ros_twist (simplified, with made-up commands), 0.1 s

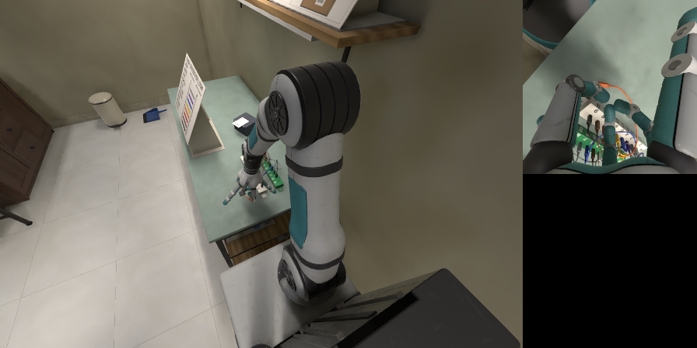R 456 8 72, 1 13 -99, 100 -9 0, 11, tips 0 -14 133, 113 -37 129, 9 11 133, -8 10 133, -109 -35 132. Base. Head -25 51. Camera 10 154 780, 57 -27 -78, -42 -91 0

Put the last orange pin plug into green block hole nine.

twist: {linear: {x: -0.031, y: 0.018, z: 0.003}, angular: {x: -0.23, y: 0.05, z: -1.19}}
gripper: {position: 0.026}
thumb: {thumb_x: 0.000, thumb_y: 0.000, thumb_z: 0.000}
index: {index_x: 0.000, index_y: 0.000, index_z: 0.000}
middle: {middle_x: 0.000, middle_y: 0.000, middle_z: 0.000}
ring: {ring_x: 0.000, ring_y: 0.000, ring_z: 0.000}
little: {little_x: 0.013, little_y: 0.002, little_z: 0.016}
cmd_vel: {linear: {x: 0.000, y: 0.000}, angular: {z: 0.00}}
head: {pan: 0.00, tilt: 0.00}
